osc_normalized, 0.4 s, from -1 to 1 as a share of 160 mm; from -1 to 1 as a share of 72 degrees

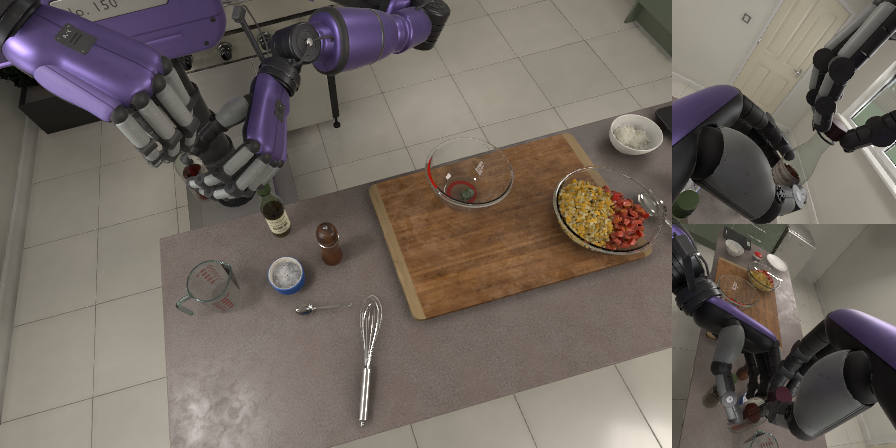R 654 133 457, 1 -1 -100, 47 88 0, 21, tips 27 59 217, 37 105 220, 7 107 220, -22 99 213, -48 103 191. L 657 140 342, 17 -94 -31, -98 -18 0, 45, tips 27 -45 218, 36 -115 219, 7 -116 219, -22 -111 212, -48 -114 191. Camera 1208 353 990, -47 4 -88, 25 96 -9

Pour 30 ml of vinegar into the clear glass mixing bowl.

[-0.001, -0.004, 0.003, -0.003, -0.004, 0.011, 0.93, -0.001, -0.019, 0.007, 0.000, 0.000, 0.000, 0.000, 0.000, 0.000, 0.000, 0.000, 0.000, 0.000, 0.000, 0.000, 0.001, 0.000, 0.000, 0.000, 0.000, 0.000, 0.64, 0.000, 0.000, 0.000, 0.000, 0.000, 0.000, 0.000, 0.000, 0.000, 0.000, 0.000, 0.000, 0.000, 0.000, 0.000]
